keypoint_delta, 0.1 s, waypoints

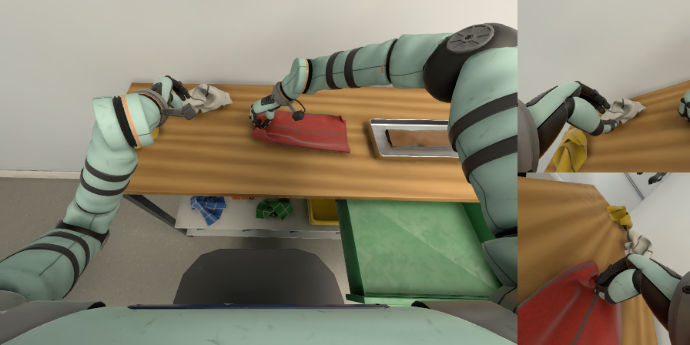R 9 492 432, -2 100 1, -99 -2 15, 0, tips 13 34 102, 18 46 104, 3 47 103. L -169 342 369, 27 86 43, 33 34 -88, 22, tips 13 -22 104, 18 -56 105, 4 -57 105. Base. Head 0 55. Camera 1355, 0 88 47, 100 0 0

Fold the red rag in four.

R500492501504501498495500500t501508497i499493497m500499500 L500500501502502494499499503t500501500i500500500m500500500 B501500500 E500498
